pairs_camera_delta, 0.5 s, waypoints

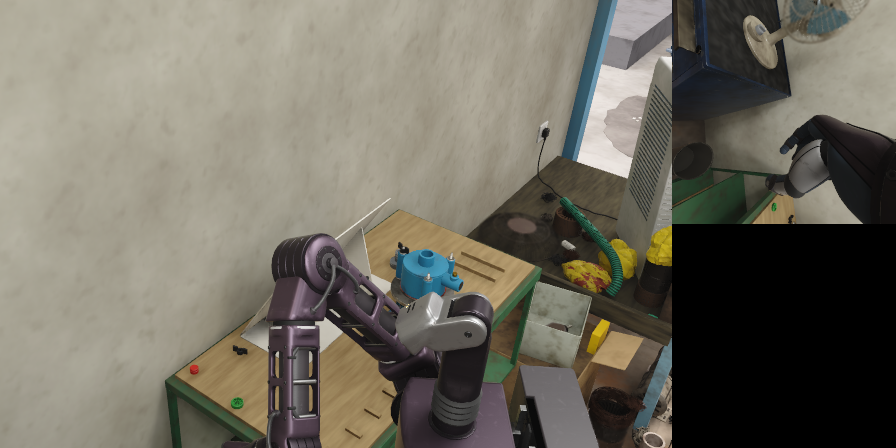R -157 409 1152, -1 51 86, -100 -7 3, 19, tips 12 17 104, 13 61 106, 6 37 62, -8 34 55, -18 33 50. Base. Camera 1238, 5 -84 -54

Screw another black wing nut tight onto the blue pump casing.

position x=-101 y=-53 z=+154 rotation rx=-0.1 ry=+0.0 rz=+0.1 grip=+1 thumb thumb_x=+0 thumb_y=+0 thumb_z=+0 index index_x=+0 index_y=+1 index_z=-1 middle middle_x=+0 middle_y=+0 middle_z=+0 ring ring_x=+0 ring_y=+0 ring_z=+0 little little_x=+0 little_y=+0 little_z=+0 | base forward=+0 left=+0 turn_left=+0.0
